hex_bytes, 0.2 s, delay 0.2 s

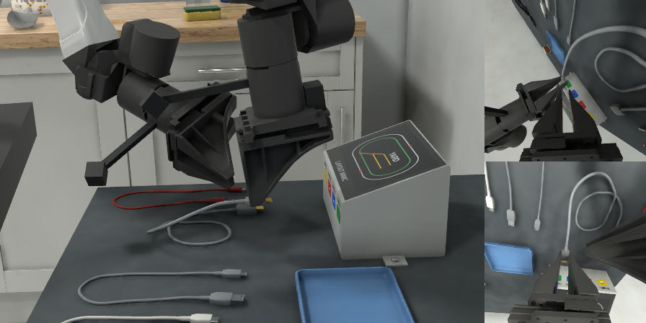R 3 292 738, 14 99 2, -7 -1 100, 14. L -31 283 772, 77 33 -55, -4 88 47, 13. Camera 361, -1 32 95, 100 4 0

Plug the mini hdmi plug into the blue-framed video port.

800800800800800800D2F8117F3814800800800D41
